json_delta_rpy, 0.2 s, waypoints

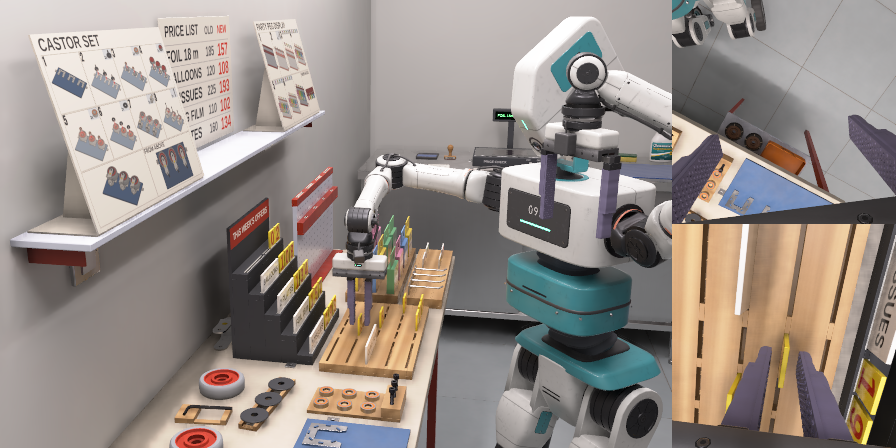R 438 -288 57, 0 0 -100, 78 -62 0, 26. L 330 300 444, 0 0 -100, 0 100 0, 128. Base. Camera 1277 1258 807, -43 -86 -27, -89 45 -1

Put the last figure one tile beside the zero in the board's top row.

{"right": {"position": {"x": -0.2, "y": 0.0, "z": 0.2}, "grip": 0.00}, "base": {"forward": 0.0, "left": -0.1, "turn_left": 0.0}}
